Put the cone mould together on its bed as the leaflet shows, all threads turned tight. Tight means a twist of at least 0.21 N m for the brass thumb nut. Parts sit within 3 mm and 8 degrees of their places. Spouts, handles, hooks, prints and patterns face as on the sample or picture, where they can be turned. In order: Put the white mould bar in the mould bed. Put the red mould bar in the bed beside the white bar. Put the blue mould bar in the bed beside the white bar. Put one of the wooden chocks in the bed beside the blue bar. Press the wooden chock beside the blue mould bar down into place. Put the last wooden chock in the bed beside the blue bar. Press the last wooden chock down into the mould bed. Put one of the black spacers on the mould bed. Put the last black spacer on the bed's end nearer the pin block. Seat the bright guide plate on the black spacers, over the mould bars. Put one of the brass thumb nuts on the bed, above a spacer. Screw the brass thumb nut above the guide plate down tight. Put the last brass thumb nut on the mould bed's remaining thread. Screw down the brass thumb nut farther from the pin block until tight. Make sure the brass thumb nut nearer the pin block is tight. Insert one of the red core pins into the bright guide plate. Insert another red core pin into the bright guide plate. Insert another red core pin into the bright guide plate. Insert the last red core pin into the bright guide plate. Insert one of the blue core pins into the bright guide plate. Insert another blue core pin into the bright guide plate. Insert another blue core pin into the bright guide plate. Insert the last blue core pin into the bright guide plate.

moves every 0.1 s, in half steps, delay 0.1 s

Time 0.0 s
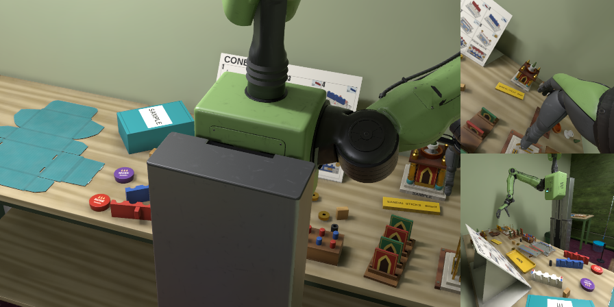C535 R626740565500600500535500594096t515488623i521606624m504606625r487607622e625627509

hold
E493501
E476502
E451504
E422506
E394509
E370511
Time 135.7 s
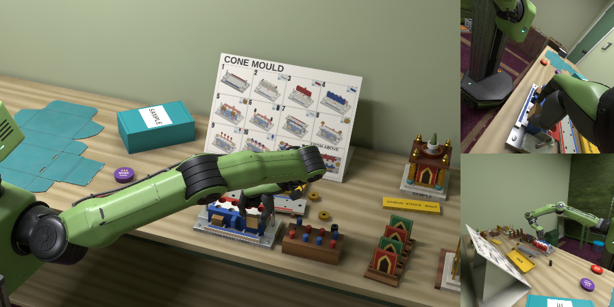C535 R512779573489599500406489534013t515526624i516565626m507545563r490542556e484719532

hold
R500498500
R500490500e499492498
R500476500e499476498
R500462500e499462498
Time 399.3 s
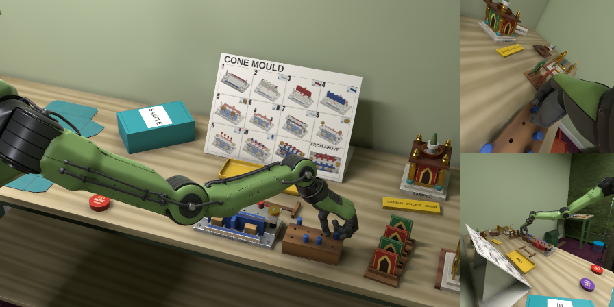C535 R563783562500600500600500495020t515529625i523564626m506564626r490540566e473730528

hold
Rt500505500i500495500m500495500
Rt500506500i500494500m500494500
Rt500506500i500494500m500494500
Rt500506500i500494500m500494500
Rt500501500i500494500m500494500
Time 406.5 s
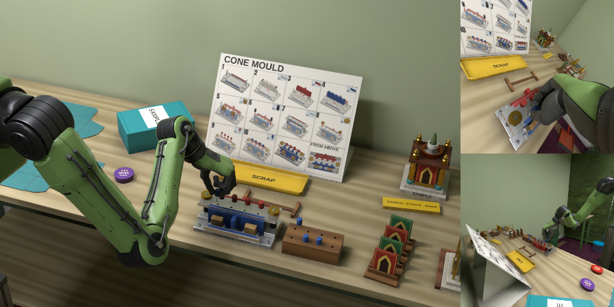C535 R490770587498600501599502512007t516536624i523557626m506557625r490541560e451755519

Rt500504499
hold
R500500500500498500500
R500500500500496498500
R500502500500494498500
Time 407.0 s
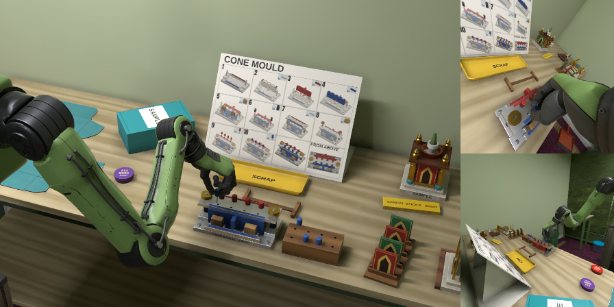C535 R490770587498600501599502512007t516535624i523557626m506557625r490541560e451755519

R500502502500494498500
R502504501501494498500
R500506500
R500510500500498500500
R500512500500498500500
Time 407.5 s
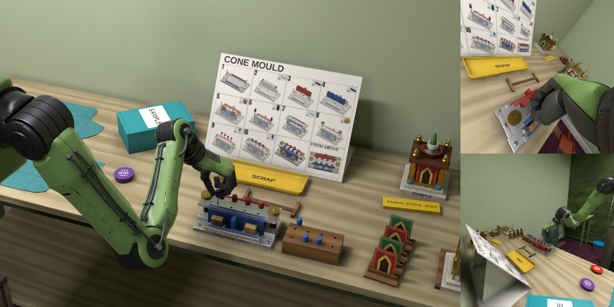C535 R490771587500600501599500517007t516535624i523557626m506557625r490541560e451755517

R500508500500498500500
hold
R500500500
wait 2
R498510500500496500500
R498522500500494500500
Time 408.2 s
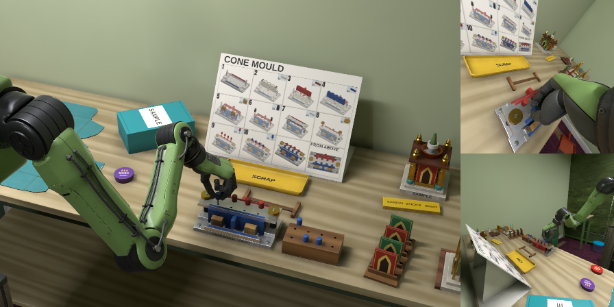C535 R491773587500600500598500518007t516535624i523557626m506557625r490541560e450755516

R498524500500494500500
R498520500500496500500
R498512500
R498504500500498500500
hold
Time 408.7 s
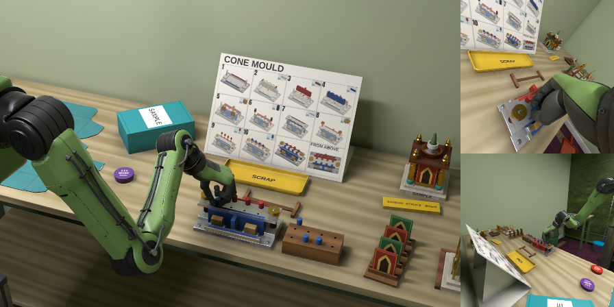C535 R490778587500600500597500522007t516535624i523557626m506557625r490541560e448756514

hold
Rt499503499
Rt500501500i500499500m500499500
Rt500499500i500501500m500501500
Rt500498500i500502500m500502500
Rt500497500i500504500m500504500
Rt500496500i500504500m500504500
Rt500498500
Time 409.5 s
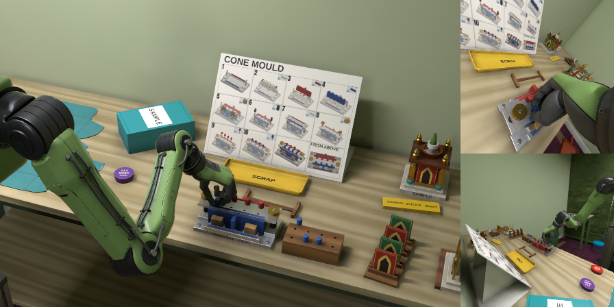C535 R490778587500600500597500523011t515533624i524559626m506560626r490541560e448756514

Rt500499500i500503500m500502500r500499503
Rt500499500r500499504
Ri500501500r500499504
Rr500500503
hold
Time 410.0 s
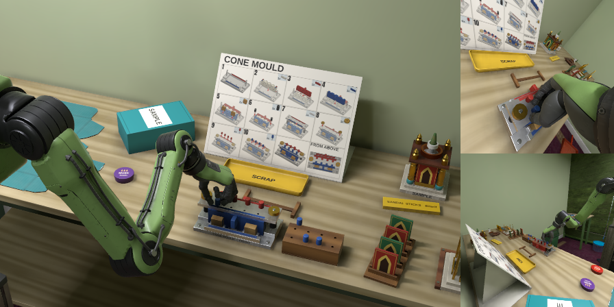C535 R490778587500600500597500523018t515531624i524564626m506563626r490540564e448756514

hold
R500478500500502498500t500499500i500501500m500501500r500500501
R504458501500504498500
R522446499499508494500
R544444495496514493500
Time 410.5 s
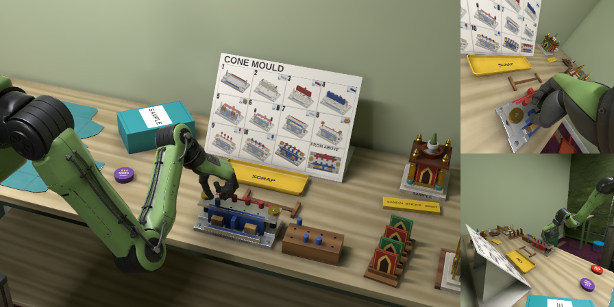C535 R491772587502600500598498521020t515530624i524564626m506564626r490540566e450755516

R568456493494518493500
R586474489494522493500
R593488485493522496500
R597496482493522498500
R596504480495522497500
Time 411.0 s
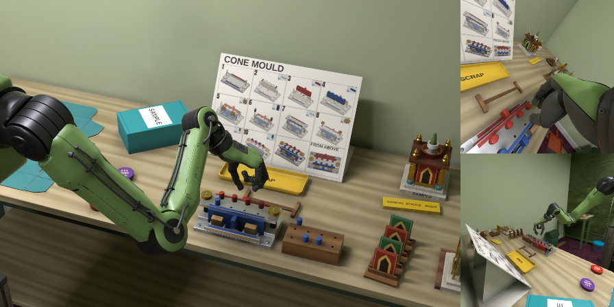C535 R512764585506600493600494503020t515529624i524564626m506564626r490540566e462747522

R594508479498522499500
R591516475498522500500
R584522475500522502500
R566530477501518504500
R547536480501516504500
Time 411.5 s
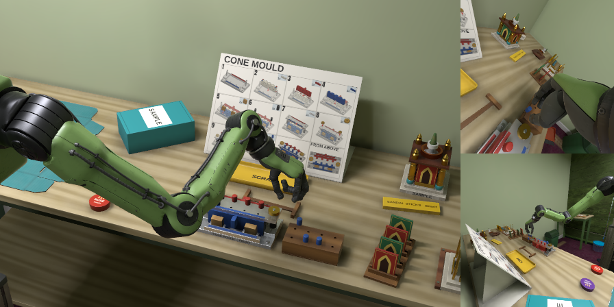C535 R536768579503599490598495482020t515529624i524564626m506564626r490540566e469740527

R527536485501512504500
R514530490501508504500
R505516495
hold
R498500499
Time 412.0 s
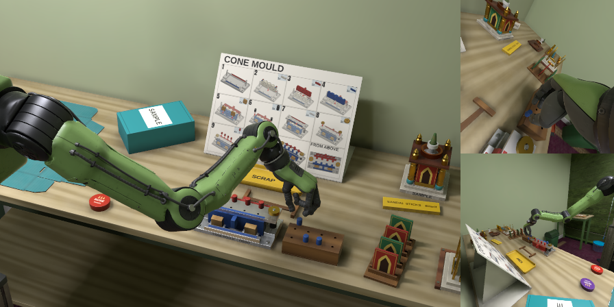C535 R541775576499600491597499474020t515529624i524564626m506564626r490540566e471738530

hold
hold
hold
R502516500500500502500
R503532497501502504500
R502536500500500502500
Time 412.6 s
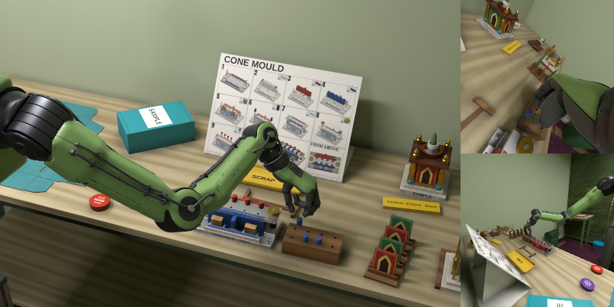C535 R542777576499600491597499474020t515529624i524564626m506564626r490540566e470738530

R500528500500496500500
R500516498
hold
hold
R500500502500500500500
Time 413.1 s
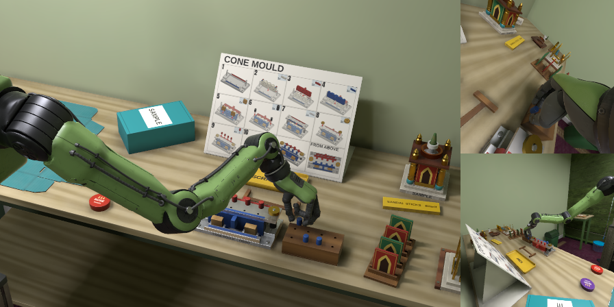C535 R542783575498600491597500475020t515529624i524564626m506564626r490540566e469740530

hold
Rt500504500i500495500m500495500
Rt500505500i500494500m500494500
Ri500493500m500494500
Rt500504500i500493499m500494499
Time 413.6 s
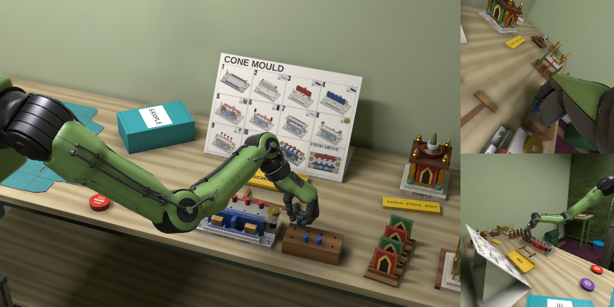C535 R542783576498600491597500475012t515533624i524560626m506559626r490540566e469740530

Rt500504500i500493499m500494499
Rt500499500i500498500m500497500
Rt500505498i499498499m500499499r500500499
Rr500500497
Rt501508498i499497499m500498499
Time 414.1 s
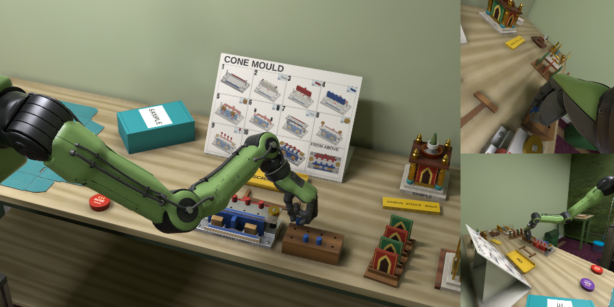C535 R542783576498600491597500475008t515533624i524556626m506556625r490540566e469740530

Rt501506499r500500497
Rr500501498
Ri499496499r500501498
hold
R500496500
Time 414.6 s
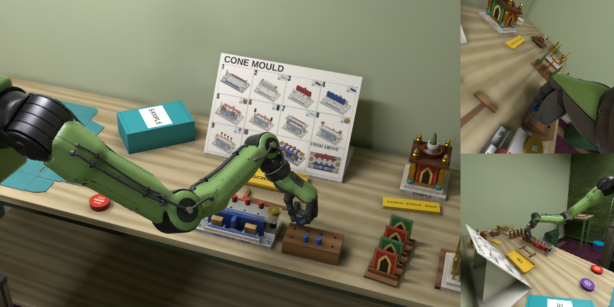C535 R542783576498600491597500475007t515534625i524556626m507556626r490541562e469740530

R500482500500504500500
R500466500500508500500
R500454500500508500500
R496450501500506500500
R479446507498498499500
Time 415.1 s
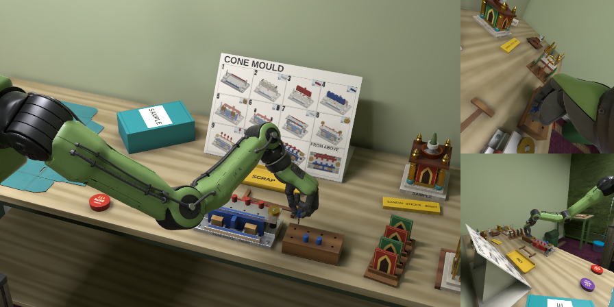C535 R542775576497600491596500471007t515534625i524556626m507556626r490541561e471738531

R459444516497486497500
R437446520495478495500
R423454521495474495500
R413476522497472497500
R406498521498470500500
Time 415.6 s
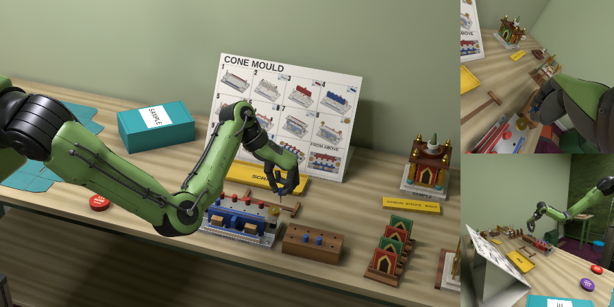C535 R527762580503599488599495487007t515534625i524556626m507556626r490541561e470739527

R408514519499470502500
R412522518500470502500
R423524513500472502500
R438524509501478504500
R454520507501484504500
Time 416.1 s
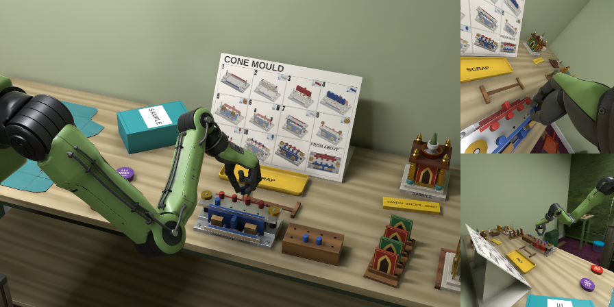C535 R505766584506599489599496514007t515534625i524556626m507556626r490541561e461748521

R467514506502488501500
R481508505
hold
hold
hold
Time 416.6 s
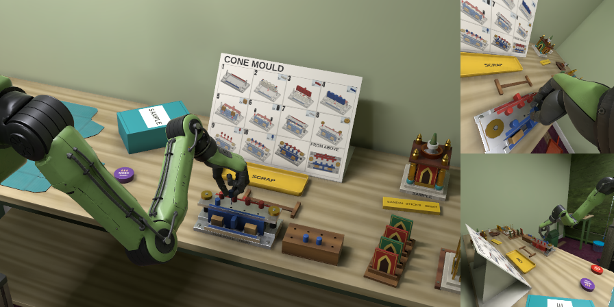C535 R499768585505599491598497521007t515534625i524556626m507556626r490541561e456751518

R500502500500506502500
R500504500501510506500
R500506500503514505500
R502508500503514505500
R500510498503510503500
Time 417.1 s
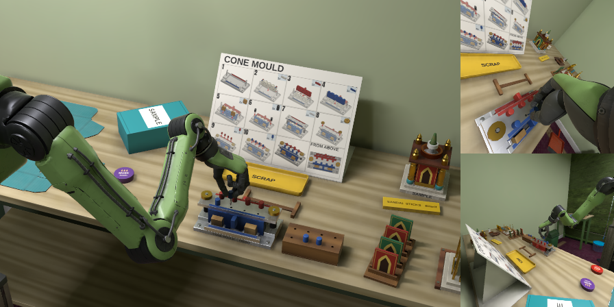C535 R499769585502600492599499513007t515534625i524556626m507556626r490541561e456752520

R500510498
R500512500
R500510500500498500500
R498506500
hold
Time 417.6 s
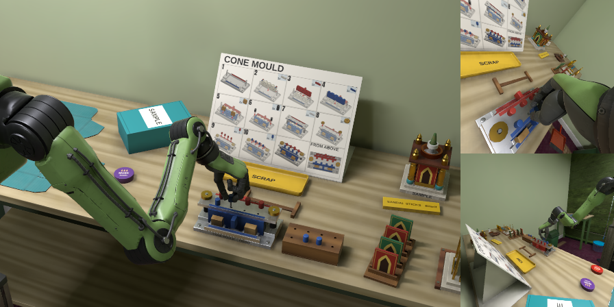C535 R499772585500600493599501510007t515534625i524556626m507556626r490541561e455752519

hold
R500500500
hold
hold
hold
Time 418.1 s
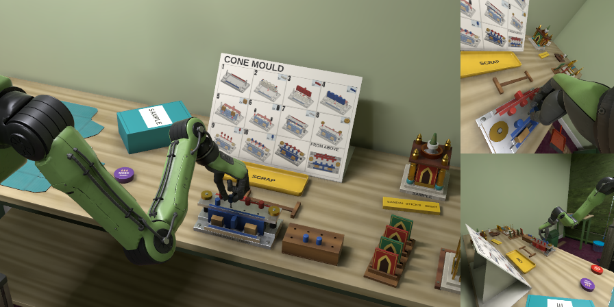C535 R499772585500600493599501511007t515534625i524556626m507556626r490541561e455752519

hold
R500500500
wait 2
R500510500500498500500
R500522500500496500500t502506499r500500499
R498524500500494500500
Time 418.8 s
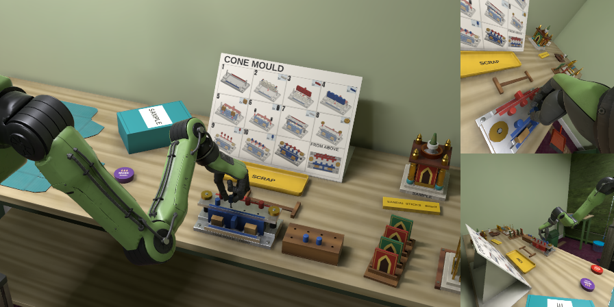C535 R499773585500600493599501511007t515534625i524556626m507556626r490541561e455752519

R498520500500494500500
hold
R500502500
hold
hold
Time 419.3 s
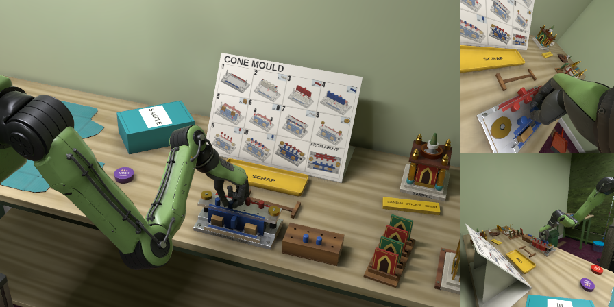C535 R499777584500600493599501515007t516534625i524556626m507556626r490541560e454753517

Rt501503499i500498499m500499499
Rt500501500i500500501m500499500
Rt500498500i500502500m500502500
Rt500497500i499503500m500503500
Rt500496500i499504499m500504500
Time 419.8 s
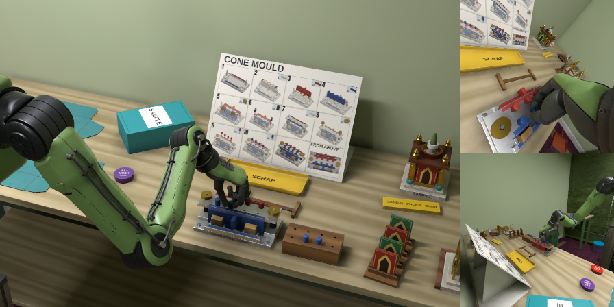C535 R499777584500600493599501515009t516533625i524557627m507556626r490541560e454753517

Rt500495500i500507500m500506500r500500501
Rt500498500i500505500r500499503
Rt500500499i500502499r500499504
Ri500500499r500499504
hold
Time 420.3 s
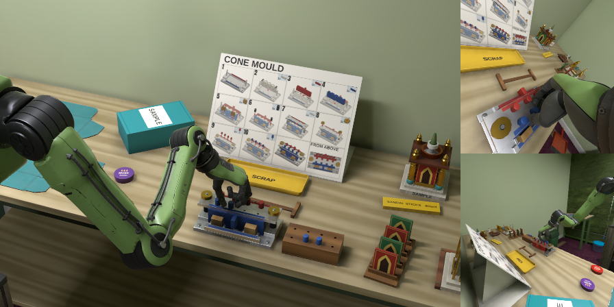C535 R499777584500600493599501515020t515529625i523564626m507563626r490540563e454753517

Rr500500502
hold
hold
R500480500500502498500i500501500m500501499
R502462500500504498500
R519456495499512496500m500501500
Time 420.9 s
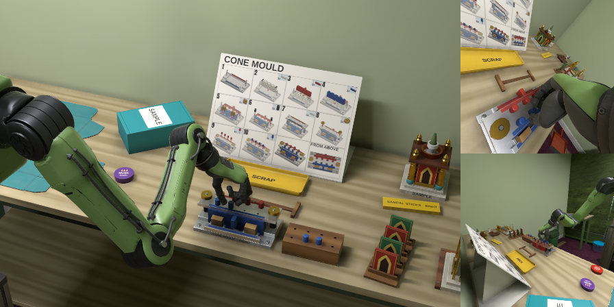C535 R499774584501600493599500514019t515530624i523564625m507564625r490540566e454753517

R540460488499520496500
R557470480499528496500
R564482474499532496500
R567492471498532499500
R567500471498532499500
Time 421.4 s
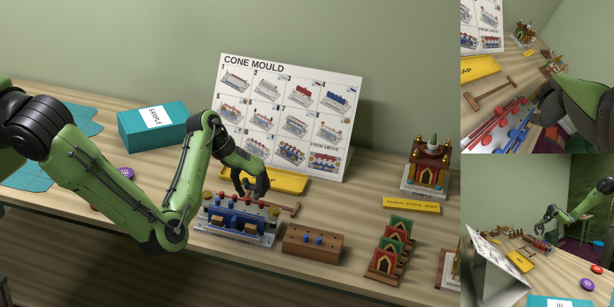C535 R512766580503600492600497491020t515530624i523565625m507565625r490540566e462747521

R566504469500532498500
R568506467501534498500
R567508465501534498500
R567508463501532498500
R565510463502532500500
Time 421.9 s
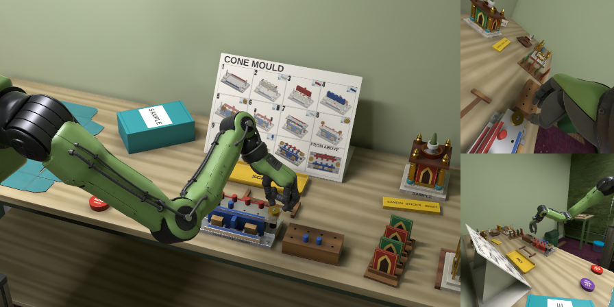C535 R530768571501600491592496460020t515530624i523565625m507565625r490540566e469740523

R565514461504532499500
R563516462505532497500
R556516461505530497500
R547518466506524499500
R536518472506520499500
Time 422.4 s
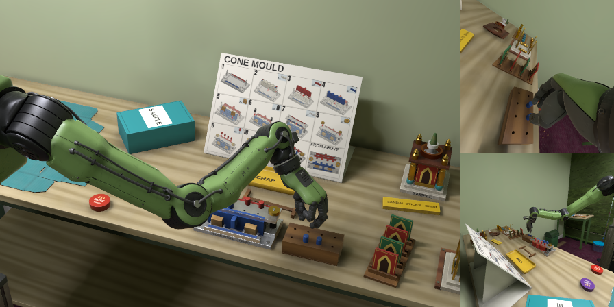C535 R547772561499600496576498435020t515530624i523565625m507565625r490540566e474734528

R526514479504516499500
R516510484502510500500
R508506492
R501502498500502498500
hold
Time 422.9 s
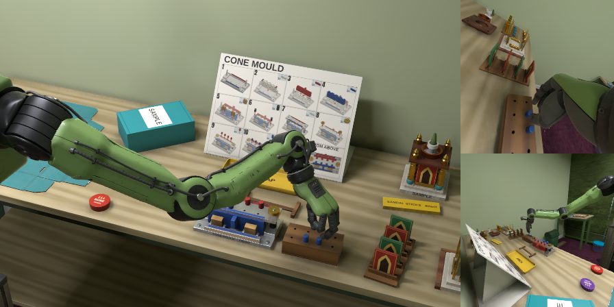C535 R552776557499600499569499428020t515530624i523565625m507565625r490540566e476731530

R500500500500500500500
R500500500
hold
R498502500
R498516500502500500500
R499528502504502499500
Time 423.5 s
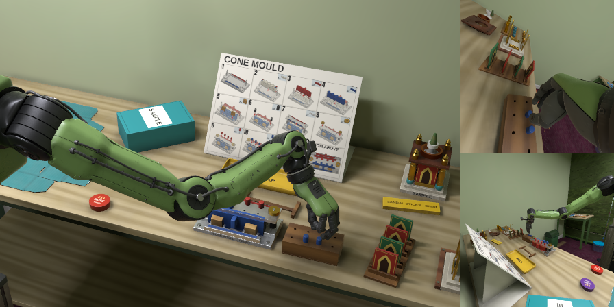C535 R552776557499600499569499428020t515530624i523565625m507565625r490540566e476731530

R498532500502500500500
R498528500502496500500
R498516500
hold
R500500500500500500500
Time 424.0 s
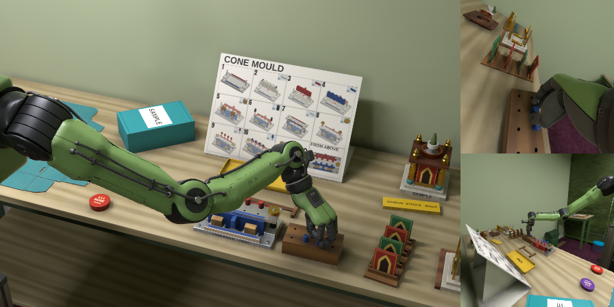C535 R552783557500600500570500428020t515530624i523565625m507565625r490540566e475733530

hold
Rt500503500i500496500m500496500
Rt500504500m500495500
Ri500495500m500495500
Rt499504500i500495500m500495500
Rt499503500i500495500m500495500
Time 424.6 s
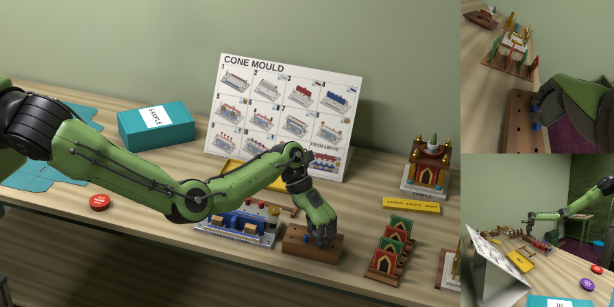C535 R552783557500600500570500428012t516533624i524560625m507560625r490540566e475733530

Rt500504500i500495500m500494500
Rt500501500i500499500m500499500
Rt501505498i500498499m499498498r500500499
Rr500500497
Rt500506498i499496499m500496498
Rt500505499r500500497
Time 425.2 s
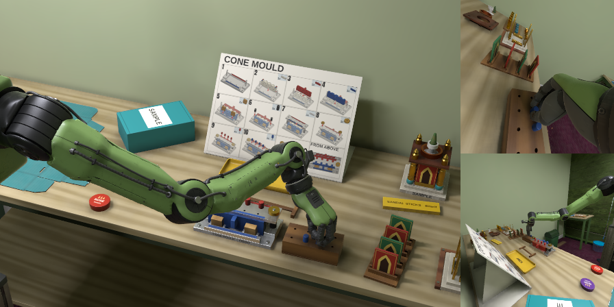C535 R552783557500600500570500428007t515535624i524557626m506557625r490540565e475733530

hold
hold
R500482500500504500500m499497500r500501498
R500462500500508500500
R498450500500508500500
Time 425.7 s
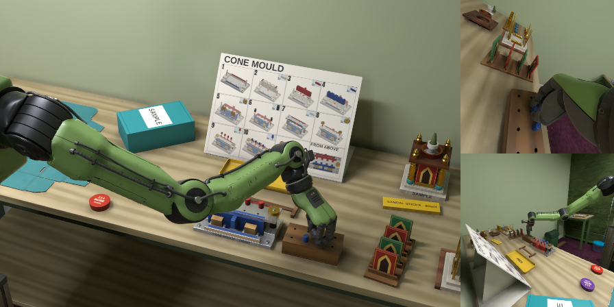C535 R552782557500600500569500427007t515535624i524557626m507556625r490540562e475732530

R495450503500506500500
R480456519498492499500
R462462538497478497500
R446468547495470497500
R439468546495466497500
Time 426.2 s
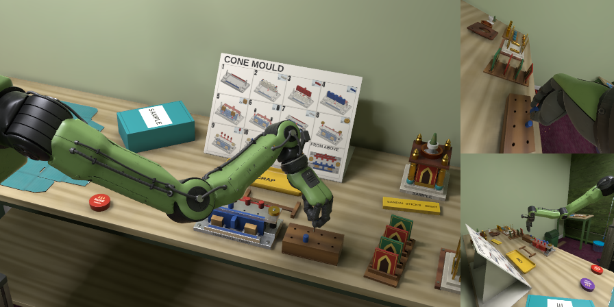C535 R548769562502600499571498430007t515535624i524557626m506555626r490541560e476732529

R434472543495464497500
R432476542497466497500
R430482542500466498500
R427492539500466498500
R424506535500466500500
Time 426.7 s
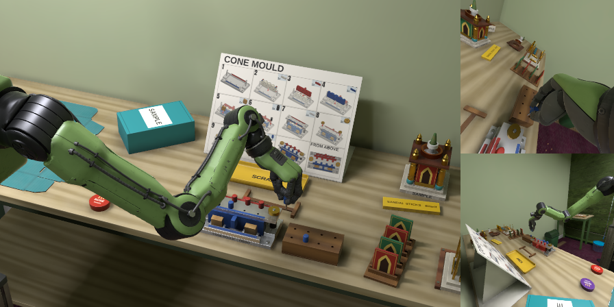C535 R530762573506600497590493457007t515535624i524557626m506555626r490541560e471739523

R423516532500468502500
R432522525501472504500
R441524521501478506500
R454522516501484506500
R469516510501490504500
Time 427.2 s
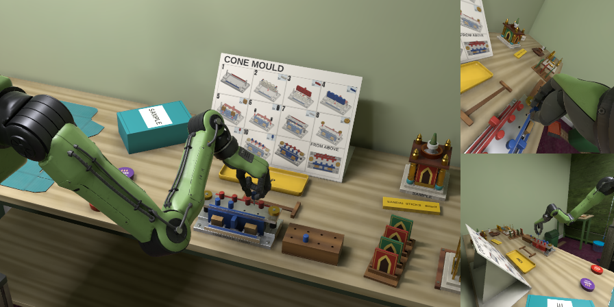C535 R512766580505600499598495483007t515535624i524557626m506555626r490541560e463746519

R483508506500494502500
hold
hold
hold
R500510500499498502500
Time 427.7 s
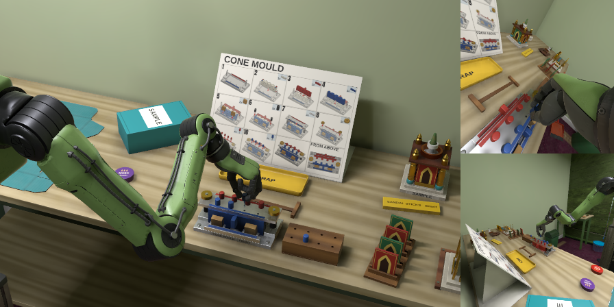C535 R507768581503600499599497488007t515535624i524557626m506555626r490541560e460748519

R500518500497496503500
R500518498
R500512500500498500500
R500506500
R498502500
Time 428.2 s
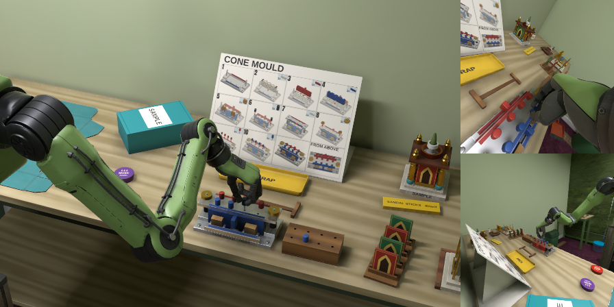C535 R507772581502600498600498490007t515535624i524557626m506555626r490541560e459749518

hold
hold
R500510500500496500500
R500522500500494500500
R500524500500494500500
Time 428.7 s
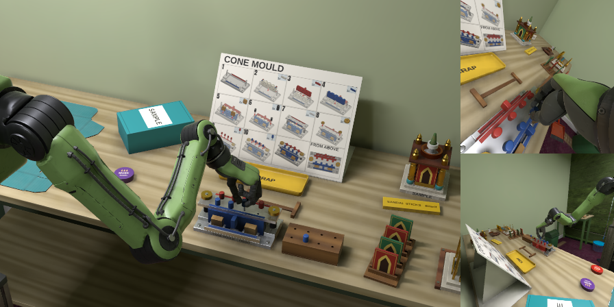C535 R507774581502600498600497492007t515535624i524557626m506555626r490541560e459749517

R500520500500494500500
hold
Rt499505499
hold
R500500500
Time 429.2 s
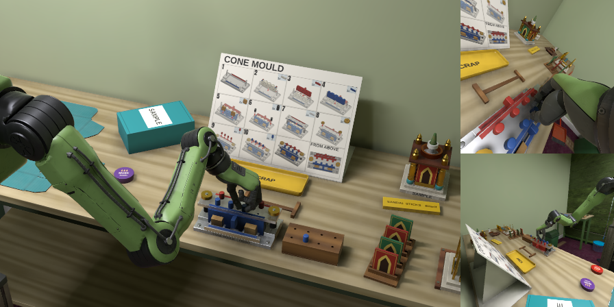C535 R507777581502600498600498495007t514534625i524556626m506555626r490541560e457750516

Rt500504499m500498499
Rt500501500i500499500m500499500
Rt500499500i500501500m500501500
Rt500498500i500502500m500502500
Rt500497500i500504500m500504500
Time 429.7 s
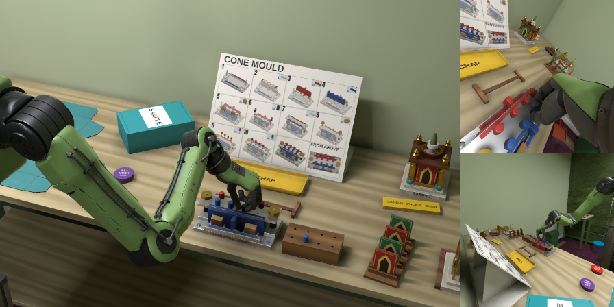C535 R507777581502600498600497495009t514533625i524557626m506556626r490541560e457750516

Rt500496500i500505500m500505500
Rt501497500i500505500m500507500r500499503
Rm500504499r500499504
Rt501500499r500499504
Rt500501500r500500503
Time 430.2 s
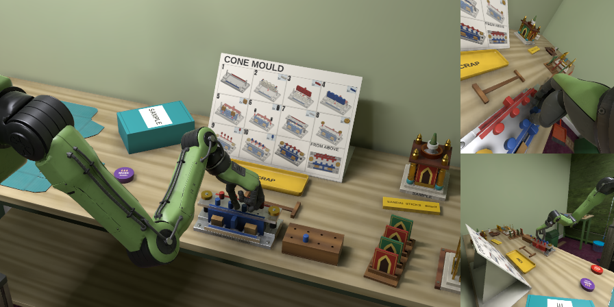C535 R507777581502600498600498495019t515529625i524563626m506563626r490540564e457750516

hold
hold
R498480500500502498500t500499500i500501500m500501500
R502462500500504498500
R521456493495506497500
R542460485489508497500
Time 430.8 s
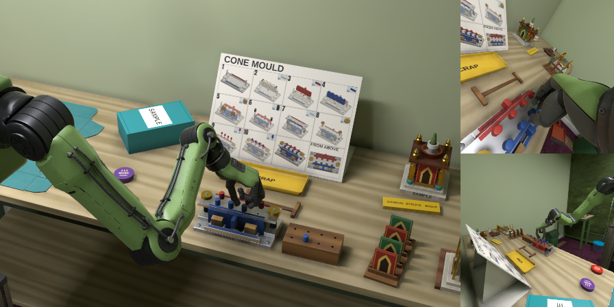C535 R507773581503600498600497494020t515530625i524564626m506564625r490540566e459749517

R562478476485512500500
R576494467482514502500
R581506461482514502500
R580512457484512502500
R576516456486512503500
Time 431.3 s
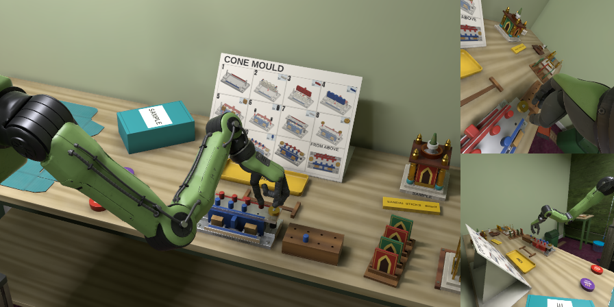C535 R524768574502599484599496484020t515529625i524564626m506564625r490540566e467742521

R570518458491510504500
R559522463493508504500
R545522466495508503500
R531518474497506503500
R520514481497502503500
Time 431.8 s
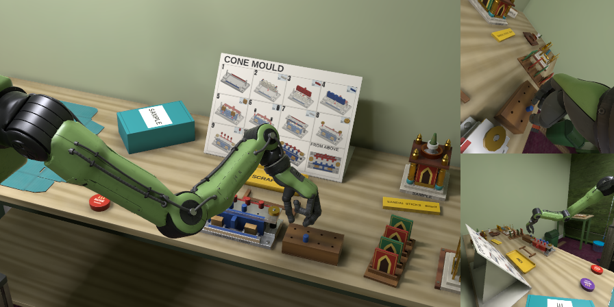C535 R541774563495597475597498475020t515529625i524564626m506564625r490540566e472737524

R510508489
hold
hold
hold
hold
